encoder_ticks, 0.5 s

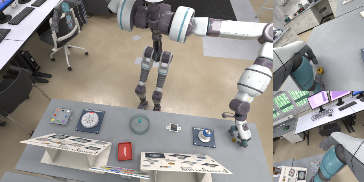R joints 33 124 20 135 -86 82 -17, 507 -363 593, 73 23 -64, 1 -94 -33, 119, tips 21 -14 152, 30 130 154, 6 130 155. L joints 56 103 -78 108 31 -40 99, 442 756 17, 3 4 -100, -66 -75 -5, 20, tips 24 -30 133, 25 -87 135, 9 -54 93. Torso joints 513. Camera 1058 344 1104, -53 -26 -81, -42 91 -2
2428,3457,2272,3585,1067,2976,1853,119,21,-14,152,30,130,154,6,130,155,2680,3214,1162,3281,2397,1592,3171,20,24,-30,133,25,-87,135,9,-54,93,513

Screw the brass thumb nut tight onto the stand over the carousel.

2428,3457,2272,3585,1067,2976,1853,119,21,-14,152,30,130,154,6,130,155,2677,3201,1151,3271,2376,1596,3190,20,24,-30,133,25,-87,135,9,-55,93,513
